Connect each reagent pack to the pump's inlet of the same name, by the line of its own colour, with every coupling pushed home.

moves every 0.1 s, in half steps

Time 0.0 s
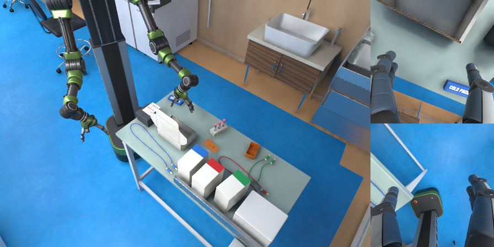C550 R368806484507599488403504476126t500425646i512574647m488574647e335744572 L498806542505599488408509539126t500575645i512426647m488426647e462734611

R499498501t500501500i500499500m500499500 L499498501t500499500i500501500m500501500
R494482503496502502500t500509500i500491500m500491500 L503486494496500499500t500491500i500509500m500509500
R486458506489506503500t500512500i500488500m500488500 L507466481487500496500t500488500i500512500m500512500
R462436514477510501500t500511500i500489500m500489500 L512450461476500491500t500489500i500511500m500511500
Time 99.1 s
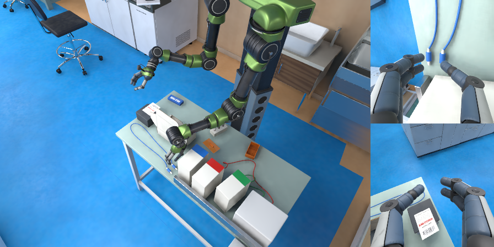C550 R426765549427562472458491590030t500476645i512523647m488523646e542751594 L485821448467593481576538553030t500524646i512477647m488477647e568749484

L506526500
hold
hold
hold
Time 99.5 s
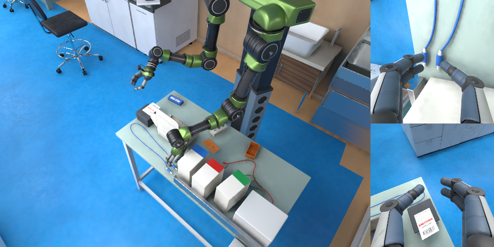C550 R426765549427562472458491590030t500476645i512523647m488523646e542751594 L485824448469593481573537557030t500524646i512477647m488477647e567749483

L501498501
hold
L501502501503500497500t500497499i500503499m500503499
L500508503505500489500t500488496i500509497m500510497
L499514501509500481500t500496499i500503499m500504499
L497520503512500476500t500488496i500509497m500510497
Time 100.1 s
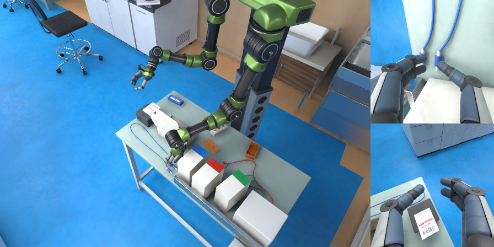C550 R426765549427562472458491590030t500476645i512523647m488523646e542751594 L485826448473595483575532558017t500517643i512483645m488483645e564748482

L497522503511500474500t500504502i500497501m500497501
L497520503512502473500
L500524503511502474500i500495502
L500528503511500477500m500497501
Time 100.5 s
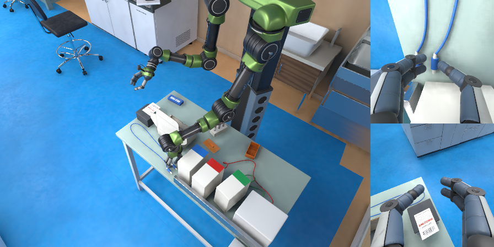C550 R426765549427562472458491590030t500476645i512523647m488523646e542751594 L485830449488599490579516559022t500520645i512481646m488481646e553744477

L501530501509500481500
L500526500505500486500
L501518499504500490500t500496500i500504500m500504500
L503512500503500494500
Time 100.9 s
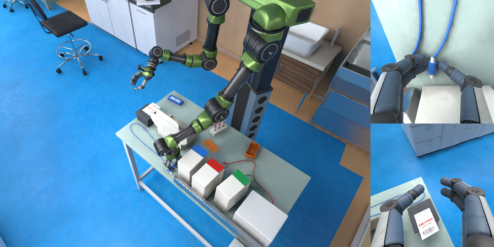C550 R426765549427562472458491590030t500476645i512523647m488523646e542751594 L485834449497600494580506560023t500520645i512480646m488481646e543739473

L503512500i500504500m500505500
Lt500497500i500504500m500505500
Lt500497501i500504500m500505500
Li500504500m500505500
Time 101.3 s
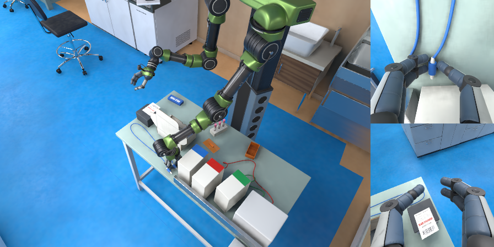C550 R426765549427562472458491590030t500476645i512523647m488523646e542751594 L485834449499600496580503560015t500517645i512485646m488486647e541738472

Li500504500m500505500
Lt500501500i500504500m500499500
Li500504500
Lt500501500i500504500m500499499
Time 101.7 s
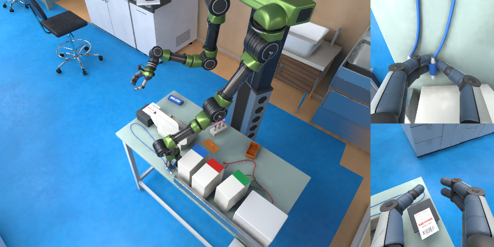C550 R426765549427562472458491590030t500476645i512523647m488523646e542751594 L485834449499600496580503560012t500518645i512490646m488487647e541737472

Lt500502501i500504500
Lt500502501i500504500
Li500499500
Lt500492498i500506498m500506498
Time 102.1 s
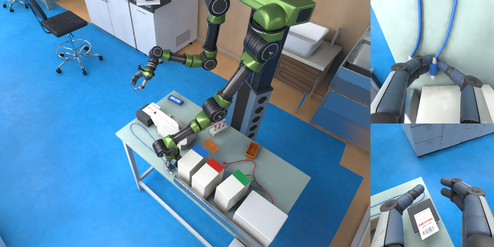C550 R426765549427562472458491590030t500476645i512523647m488523646e542751594 L485834449499600496580503560013t500520645i512492646m488487646e541737472

Lt500482493i500513494m500514495
Lt500475488i500519490m500520491
Li500519490
hold
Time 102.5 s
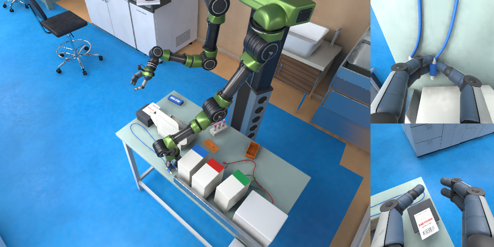C550 R426765549427562472458491590030t500476645i512523647m488523646e542751594 L485834449499600495580504560007t500516643i512494645m488490645e541738472

Li500518491
L501502501497500506500
L500494500495502511500
L496480499491504524500
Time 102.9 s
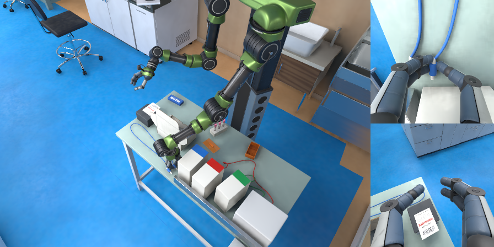C550 R426765549427562472458491590030t500476645i512523647m488523646e542751594 L485834449496600494580506560007t500516643i512494645m488490645e544739473

L494464497487506534500
L494448497483506542500
L493436496481508546500
L488420492480512544500
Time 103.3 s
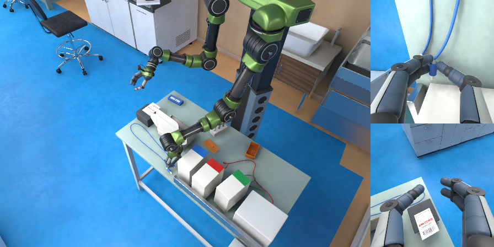C550 R426765549427562472458491590030t500476645i512523647m488523646e542751594 L482827448475596487579528555007t500516643i512494646m488490646e559747480

R503498500 L483408484479516543500
R507494481497498497500 L478392477476520537500
R516486457493498496500 L479384469473522532500
R531480427490496496500 L488378469470526523500
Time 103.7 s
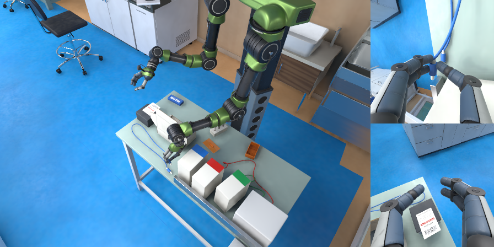C550 R427764546428563471457492590030t500476645i512523647m488523646e542751594 L478810445453586478575552542007t500516643i512494646m488490646e570750485

R544480404486494495500 L503380470467530518500
R554484388484492496500 L518394478466534509500
R558488381483492495500 L531416485465534502500
R559492380483492495500 L535438492466536495500
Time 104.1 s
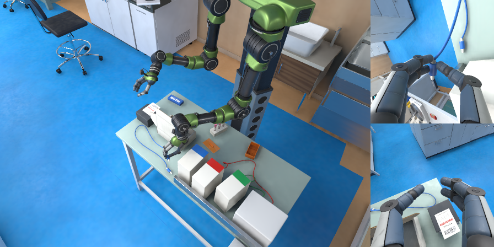C550 R434761529430562464454501589030t500476645i512523647m488523646e543752594 L480792440442577473576563517007t500516643i512494646m488490646e576751487

R560494381481492493500 L538452498466536492500
R563500381483490489500 L540464502467536491500
R565502382483490486500 L541468506469536490500
R566504384484488482500 L548472513469536490500
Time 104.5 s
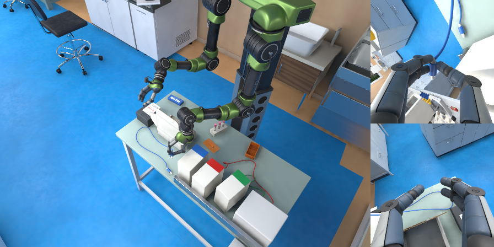C550 R444761509436562455450512586030t500476645i512523647m488523646e543751593 L486785440440575471580560489007t500516643i512494646m488490646e583752491

R568506385485488478500 L557472521469536487500
R569510386487486473500 L569478532470536485500
R572514389489486471500 L578482543473538485500
R572514389492486468500 L585490556477538484500
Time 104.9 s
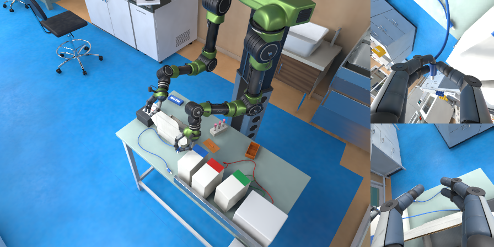C550 R456763489448566446447525581030t500476645i512523647m488523646e539751588 L496781444440574471579549463007t500516643i512494646m488490646e595751495

R575516392495488465500 L591498567478540482500
R575518392498488465500 L597508575481540482500
R578520392499488463500 L604518582485538483500
R579520393505488463500 L607530582493534485500
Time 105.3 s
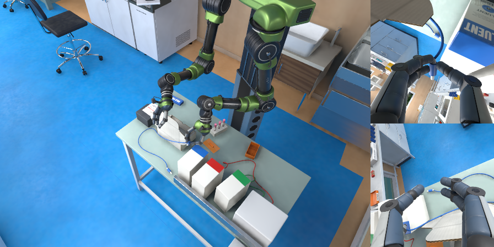C550 R468767471466574442448537577030t500476645i512523647m488523646e534750580 L512782456442578476572536441007t500516643i512494646m488490646e615747498

R581520395507490463500 L608544578500528483500
R581520395512492464500 L607560568508524480500
R581520395515492467500 L602572558516522474500
R582520396519492468500 L593588547520518470500
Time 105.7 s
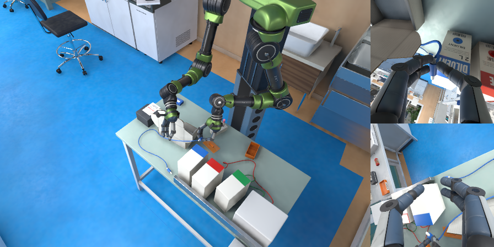C550 R482770453485582445453543577030t500476645i512523647m488523646e529746568 L529792468448584486566530431007t500516643i512494646m488490646e632739496

R581520397522492468500 L584600536523514467500
R582526399525492468500 L563614515526510467500
R579530402526494467500 L539622493526506467500
R571538413525494474500 L512612473523504472500
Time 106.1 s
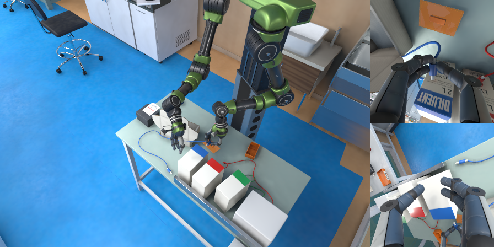C550 R496775435503590457457540581030t500476645i512523647m488523646e525738551 L541810472464593502566527430007t500516643i512494646m488490646e632739502

R559542429521496484500 L492594459519504477500
R543542452515498493500 L482566458516504483500
R529538472 L479544464512502487500
R515526490 L487524476
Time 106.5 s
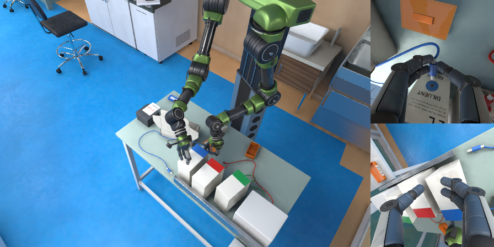C550 R504783425511594467459534584030t500476645i512523647m488523646e524729539 L539824465475596513568527432007t500516643i512494646m488490646e617745506

R508514500501500501500
R503502503
hold
hold
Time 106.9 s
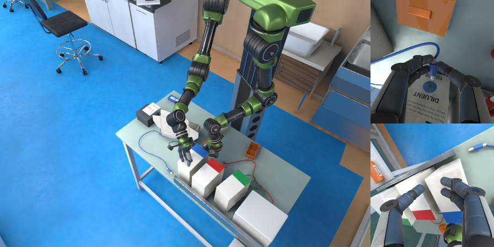C550 R505785425510594468458534585030t500476645i512523647m488523646e524729538 L538825464476596514569527432007t500516643i512494646m488490646e614746506

hold
R502506504 L496496499500502500500
R503516506 L491494497500504497500
R503522506499500499500 L489492495
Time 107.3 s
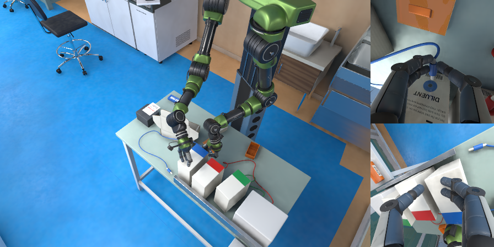C550 R505786425510594468458534585030t500476645i512523647m488523646e524729538 L537825463477596514568526432007t500516643i512494646m488490646e614747506

R503524506 L489492495
R503526506 L488494492
R504526507 L488496489500502500500
R504526507 L488498489
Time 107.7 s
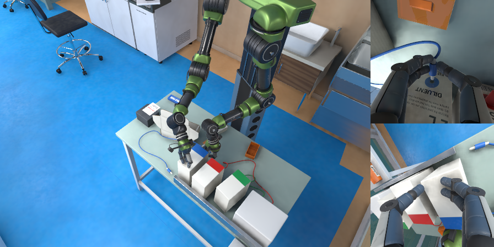C550 R505790426511594467459534584030t500476645i512523647m488522646e524728538 L535824462478596514568526431007t500516643i512494646m488490646e611747504

R506524505 L488498489
R506526505 L487498488
R507528504m500504502 L487498485
R509528503i500504502m500505503 L490500485
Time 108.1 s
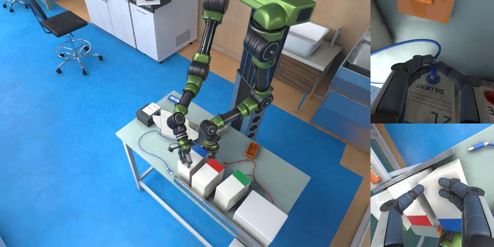C550 R504791426510594467459534584026t500476645i512519645m488518644e523728537 L533824460478596515567526431007t500516643i512494646m488490646e608748504

Ri500506503m500507504 L488498483
Rm500508505 L485498483
Ri500508504m500510505 L482496481
Ri500509504m500511506 L484498482
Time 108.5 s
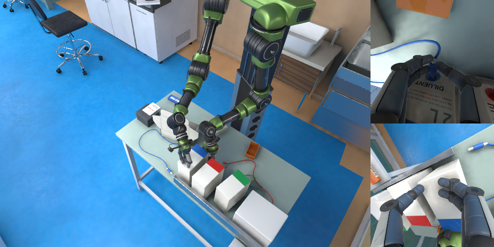C550 R504791426510594467459534584025t500476645i512519645m488518644e523728537 L532824458479597515567526431007t500516643i512494646m488490646e606749503

R510526501i500510504m500512506 L484496482
Ri500510504m500513506
Ri500511503m500513505
Ri500511503m500514505 L488498486
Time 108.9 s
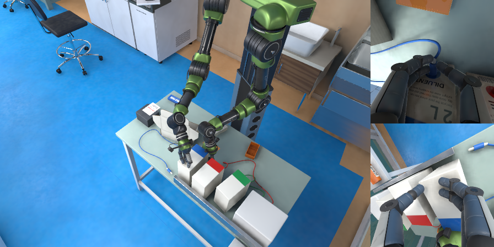C550 R505791426510594467458534584026t500476645i512520646m488519645e523728537 L531823457479597515567526431007t500516643i512494646m488490646e605749502

Ri500511503m500515505
Ri500512503
Rm500516505
Ri500513503m500517505 L493498490
L496498493
R509528503i500514504m500518506 L497498497t500481492i500516492m500515493
R507526504m500518506 Lt500491497i500503497m500504497
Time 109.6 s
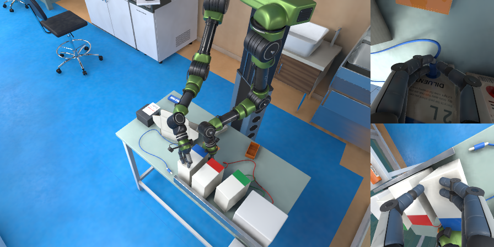C550 R505790426510594467458534584028t500476645i512521646m488521646e523728537 L531824457478597515567526431007t500516643i512494646m488490646e605749502

R509522505m500519505 L499498499t500504501i500489500m500492500
R507518507i500513503m500518505 Lt500508503i500484501m500487501
R507510507 L499496499t500510503i500483501m500487501
R506498508i500512502 L501492501i500490501m500492501
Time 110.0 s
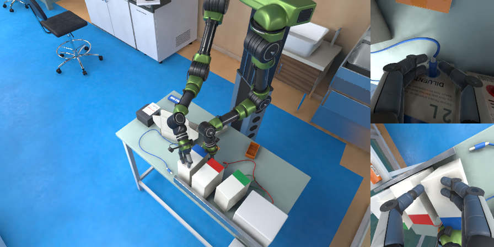C550 R505790425511594467458534584031t500476645i512525648m488523648e524728537 L531823457478596514567526431025t500522645i512480646m488480646e606749502

R506484508 L509482503t500503500i500496500
R505468510i500508500m500516502 L514468505t500500499
R503452508i500503500m500513501 L526452511t500499500i500501500m500501500
R503440506i500492498m500500498 L536438517t500499500
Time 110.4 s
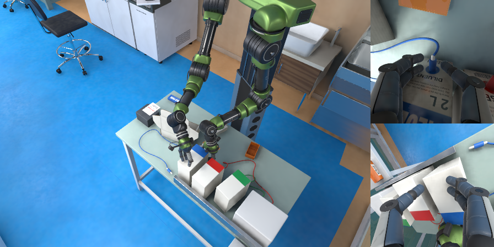C550 R505785426511594467459534584043t500476645i512534649m488538651e524730539 L533819457478596514567526431031t500525645i512476646m488477647e608748504

R502442504i500490498m500488497 L543434521
R503452503i500491498m500486496 L544438523
R501466501m500489497 L534452519
Ri500497499 L522470512
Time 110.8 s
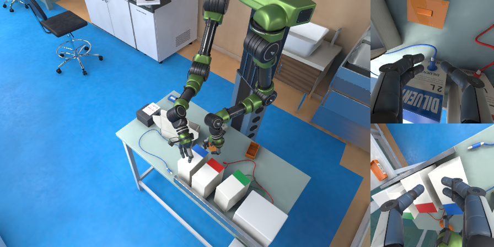C550 R506777426511594467459534584032t500476645i512524647m488525647e525730540 L540809460478596514567526431030t500524646i512477646m488477647e615746508

R500492503
Ri500499500m500499500
hold
hold
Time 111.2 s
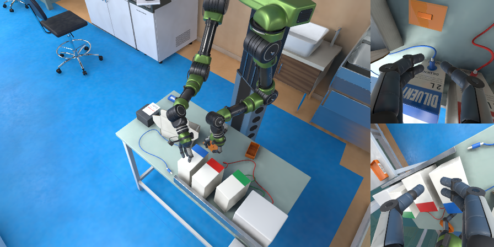C550 R505776426511594467459534584030t500476645i512523647m488523646e525730540 L541807461478596515567526431030t500524646i512477646m488477647e616745509

R503486520494500503500 L503486506500490500500
R504472540490498505500 L506470508500480503500
R503458572480498509500 L512452514500468506500
R504450598475496512500 L516442521503460508500
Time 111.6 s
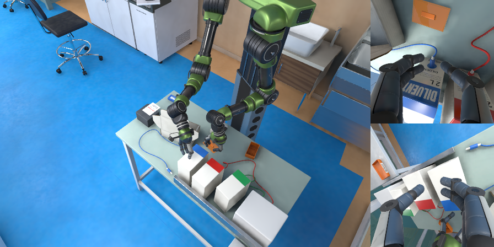C550 R505773431509592463457537582030t500476645i512523647m488523646e526735546 L541803461475596513573527437030t500524646i512477646m488477647e617745510

R507448617472496515500 L516436524506458514500
R508446626471496516500 L513436527506458520500
R511448628474498516500 L503440523506458522500
R511452628474498516500 L493444516506458525500
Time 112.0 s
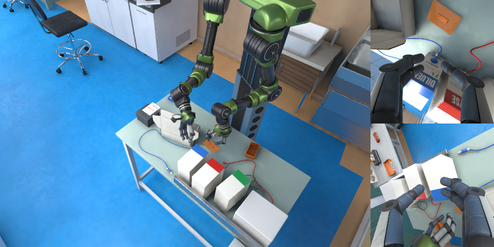C550 R506764450502586448452546575030t500476645i512523647m488523646e533746567 L543793465464593508583536457030t500524646i512477646m488477646e622742514

R511458631476498516500 L476450508505460527500
R512464633479496516500 L459456500505462530500
R516472634482496516500 L437462490502462530500
R519482634484496517500 L420466480501462531500
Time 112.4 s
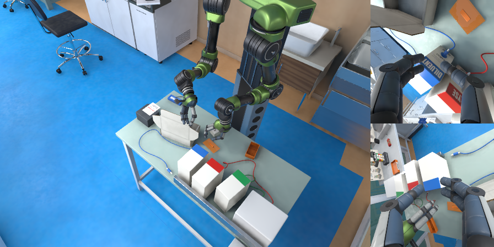C550 R508758471495578438446550568030t500476645i512523647m488523646e543751588 L537785465448586500583550477030t500524646i512477646m488477646e623741515

R523500632486494515500 L400472469501464531500
R528516631489492512500 L387480462501464531500
R532536624493490507500 L377486455501464528500
R534552618496488502500 L373494454501466525500
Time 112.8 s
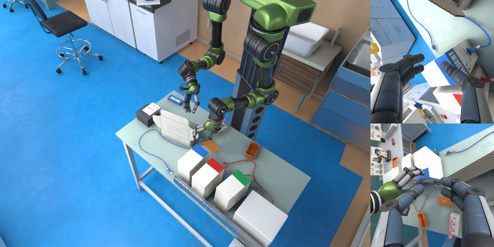C550 R512759493492573432440551562030t500476645i512523647m488523646e557750607 L519781459436576488577564495030t500524646i512477646m488477646e615746508

R536566611494486495500 L371502453503466523500
R536574608491484489500 L371510450506466517500
R537580604487482485500 L376522451510466510500
R537580601485482483500 L380534452516464501500
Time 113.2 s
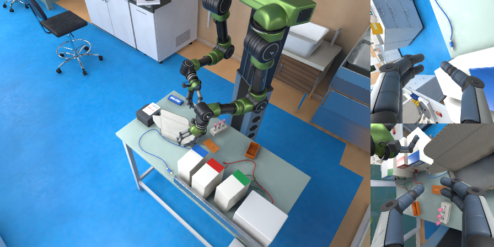C550 R518770511501570429437556554030t500476645i512523647m488523646e572746616 L497783450432569477569572511030t500524646i512477646m488477646e599751498

R534572590487486482500 L397546460521464492500
R528560576492488482500 L417554468525466485500
R523548557497492483500 L441562478526468481500
R515536542500494486500 L457566484526468478500
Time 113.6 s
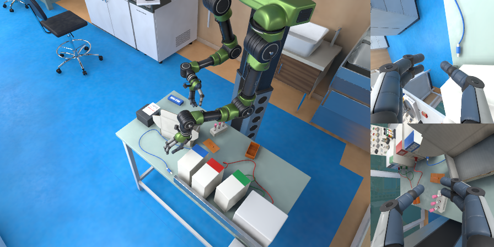C550 R523781524513564425440565546030t500476645i512523647m488523646e582743612 L482792444442577473569564534030t500524646i512477646m488477646e580751489

R511522527 L471574489526468475500
L480580495523470472500
L489584497519480474500
L493584499515490476500
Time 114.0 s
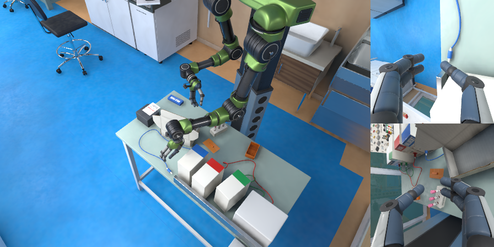C550 R524784527516564425442568545030t500476645i512523647m488523646e583743610 L478805443458588476570548553030t500524646i512477646m488477646e567749483

L497572500509496484500
L501554501
R503500500 L503532503501500496500
hold
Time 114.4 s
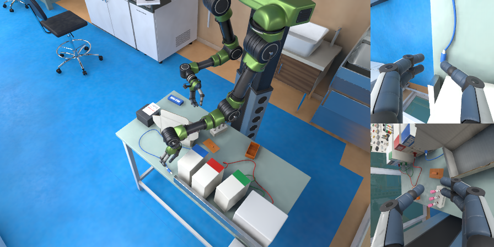C550 R524784527516564425442567545030t500476645i512523647m488523646e583743610 L477816443465591479572540557030t500524646i512477646m488477646e562748481

hold
hold
hold
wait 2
R501504501 L503504500
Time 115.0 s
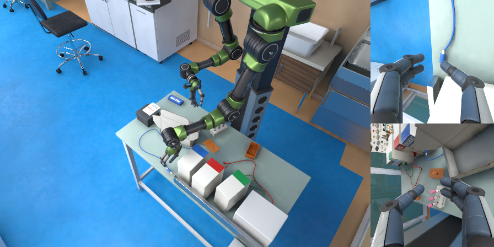C550 R524784527516564425442567545030t500476645i512523647m488523646e583743610 L477816443466592479572540556030t500524646i512477646m488477646e562748481

R501516501e499518499 L503516500e499518499
R501532501e499536499 L503532500e499534499
R501544501e500548500 L501544501e500548500
R501542501e500546500 L500542500e500546500
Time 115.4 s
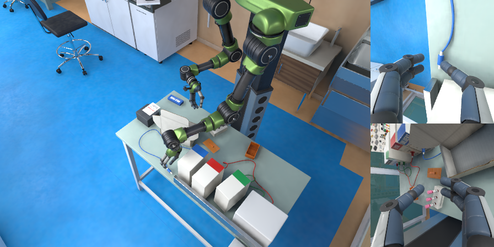C550 R524789527516564425442567545030t500476645i512523647m488523646e583748610 L478822443466592479572540556030t500524646i512477646m488477646e562752480

R501530501e500532500 L501528501e500532500
hold
hold
hold
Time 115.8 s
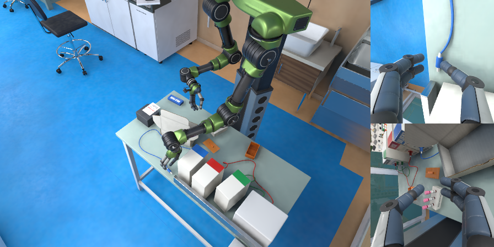C550 R524792527516564425442567545030t500476645i512523647m488523646e583752610 L477824443466591479572540556030t500524646i512477646m488477646e562756481

hold
hold
L500508500505500491500t500498500i500501500m500501500
L499514499509500481500t500496499i500502500m500502500
L499518499513500474500t500488496i500509498m500509498
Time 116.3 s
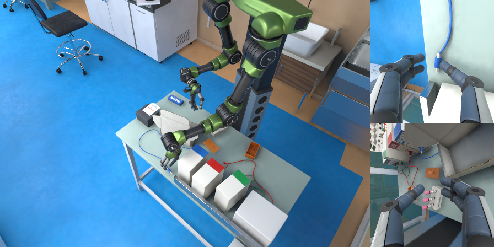C550 R524792527516564425442567545030t500476645i512523647m488523646e583752610 L478826443469593481574536557028t500523645i512478646m488478646e559755479

L498520496513500471500t500496499i500503499m500503499
L500520497515500470500t500489496i500509497m500509497
L500520497515500470500t500505502i500498501m500497501
L500524500512500473500
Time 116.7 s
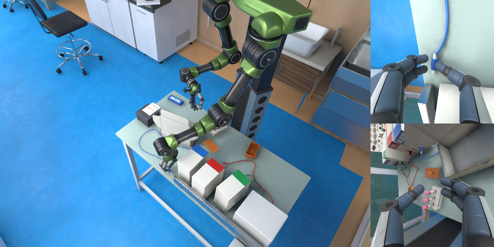C550 R524792527516564425442567545030t500476645i512523647m488523646e583752610 L477830442486598489578518559012t500514643i512485644m488485645e547749474

L500530500511500477500i500495502
L501530501508500483500
L501524501505500489500t500497501i500503501m500503501
R503498500 L503514500503500491500i500504500m500504500
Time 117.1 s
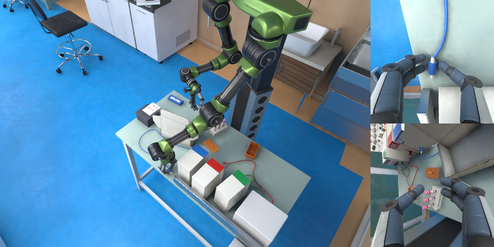C550 R524792527516564425442567545030t500476645i512523647m488523646e583751610 L477834442497600494580506560022t500520645i512481647m488481647e537742468

L503514500t500497501i500505500m500505500
Lt500496501i500506500m500506500
L500514497500500500500i500505500m500505500
Lt500496501i500505500m500505500
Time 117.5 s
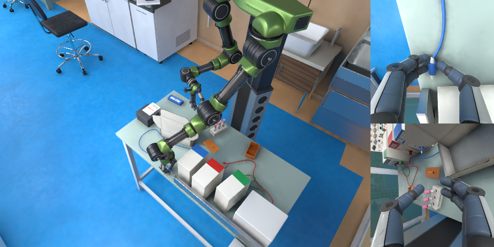C550 R524792528516564425442567545030t500476645i512523647m488523646e583752610 L478834443500600495580503560013t500517645i512487647m488486647e533739467

L500514497t500496500i500505500m500506500
R499500499 Lt500501500i500505500m500501500
L500514497497500503500t500499500i500501500m500502499
Lt500488496i500508497m500509496
